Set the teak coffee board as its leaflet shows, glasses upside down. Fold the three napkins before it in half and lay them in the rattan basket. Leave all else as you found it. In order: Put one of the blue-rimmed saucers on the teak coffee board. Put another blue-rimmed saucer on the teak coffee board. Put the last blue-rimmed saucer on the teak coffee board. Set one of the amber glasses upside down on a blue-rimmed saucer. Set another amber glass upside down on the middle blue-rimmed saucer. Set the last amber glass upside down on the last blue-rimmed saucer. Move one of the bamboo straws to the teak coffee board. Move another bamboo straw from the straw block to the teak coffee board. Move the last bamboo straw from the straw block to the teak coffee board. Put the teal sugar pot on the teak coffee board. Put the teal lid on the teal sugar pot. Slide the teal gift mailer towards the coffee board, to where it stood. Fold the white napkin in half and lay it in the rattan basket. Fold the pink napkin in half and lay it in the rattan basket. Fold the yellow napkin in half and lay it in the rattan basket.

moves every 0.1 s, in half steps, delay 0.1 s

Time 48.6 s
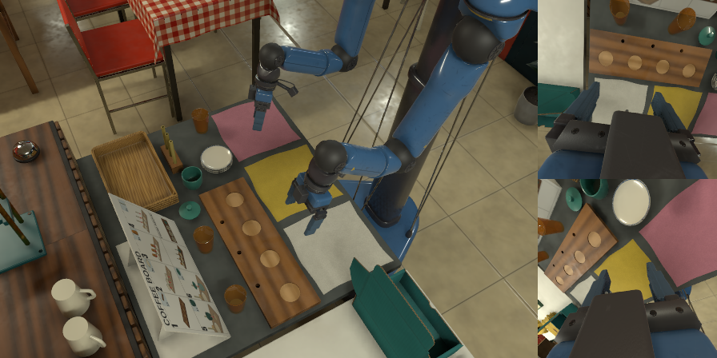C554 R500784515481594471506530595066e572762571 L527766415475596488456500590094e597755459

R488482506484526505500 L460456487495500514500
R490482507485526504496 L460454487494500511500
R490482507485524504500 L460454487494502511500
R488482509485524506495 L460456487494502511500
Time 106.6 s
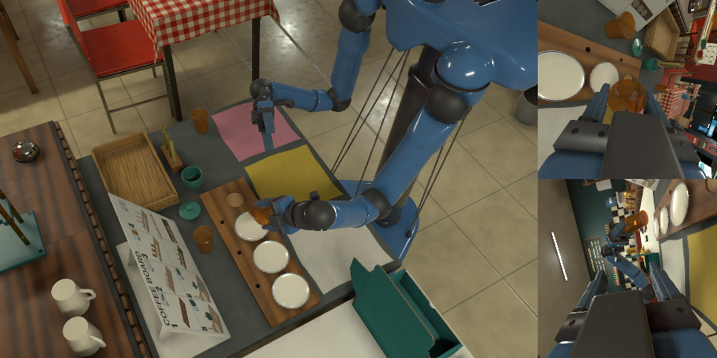C554 R511784494514500401500600500076e575812573 L506790437436561547470424557061e593800450

L520490560526500515500
L520490560528500513500
L520490560528500513500
L520490560528502516500
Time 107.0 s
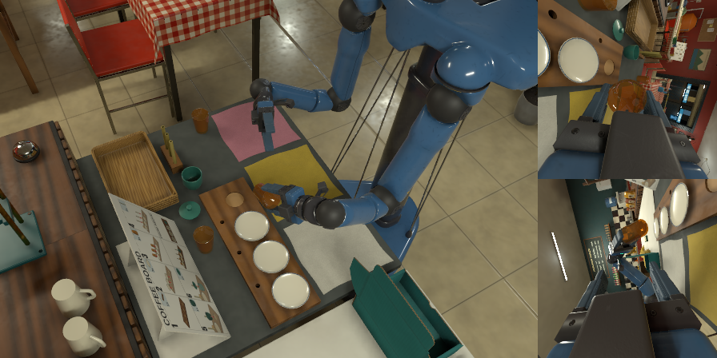C554 R511784494514500401500600500076e575812573 L510788448431545556477412542061e602806458

L519490557528502516500
L519490557526500515500
L521490558526500515500
L521490558528500513500
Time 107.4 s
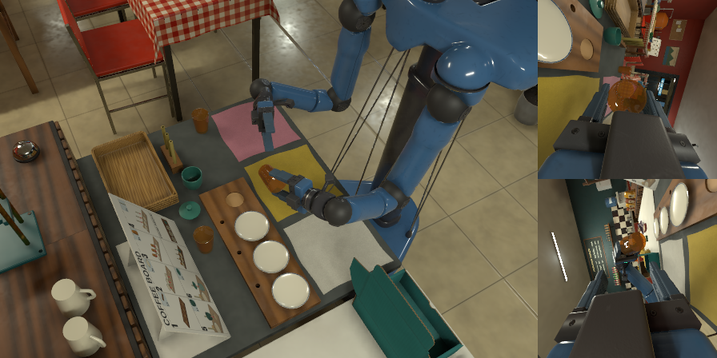C554 R511784494514500401500600500076e575812573 L515786463427521564489403520061e613810467

L521490556528500513500
L519492554526500515500
L516492542522500514500
L511494531516500509500
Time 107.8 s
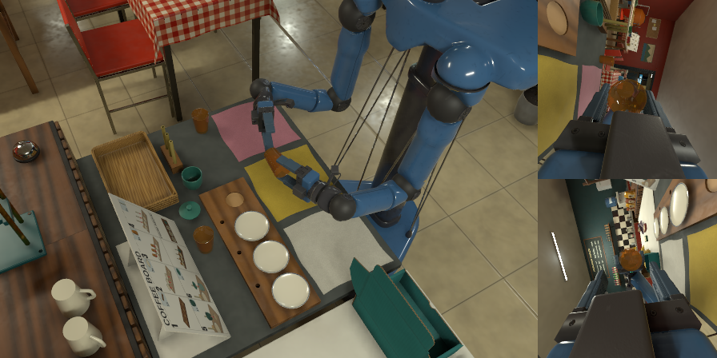C554 R511784494514500401500600500076e575812573 L519784474425502566499400502061e623812476

L506496515
L504498505
L500500500502502501500
L500500500
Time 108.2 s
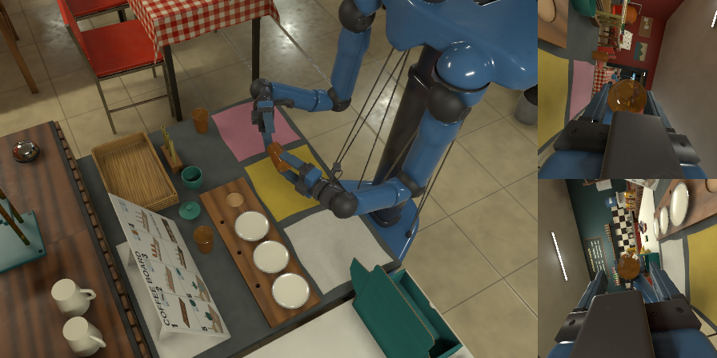C554 R511784494514500401500600500076e575812573 L519784475426500567500400500061e625812477

hold
hold
R505498494
R510500483500500500497
